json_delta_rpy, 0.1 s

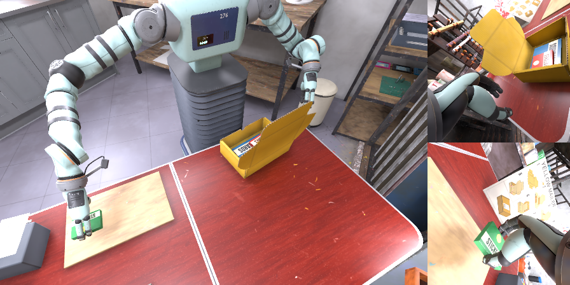R 538 -592 91, 3 -29 -96, 100 0 3, 50, tips 12 8 104, 17 70 105, 3 71 105. L 435 228 135, 16 -8 -98, -87 47 -18, 35, tips 13 -16 105, 17 -63 105, 3 -63 106. Base. Camera 875 -333 636, -62 24 -75, 41 91 -5

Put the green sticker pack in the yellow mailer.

{"right": {"position": {"x": -0.7, "y": 11.2, "z": 0.5}, "rotation": {"roll": 0.0, "pitch": 0.0, "yaw": 0.3}, "grip": 0.44}}
